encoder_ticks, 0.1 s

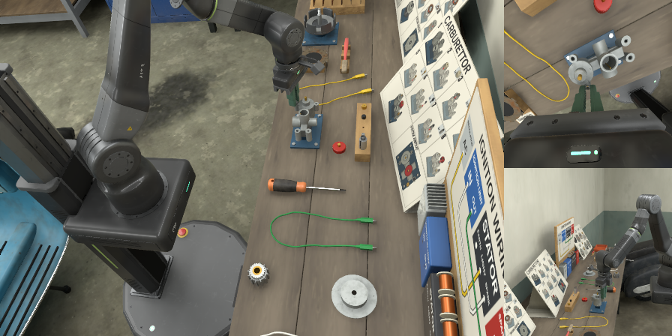R joints -47 43 88 0 50 67, 447 319 917, 0 -1 -100, -35 -94 1, 8. Torso joints 480. Base. Camera 635 -521 1732, -25 57 -78, 97 19 -18
1513,2532,3045,2046,2618,2814,8,480,0,0,2048

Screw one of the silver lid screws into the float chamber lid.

1513,2533,3042,2045,2616,3145,0,480,0,0,2048
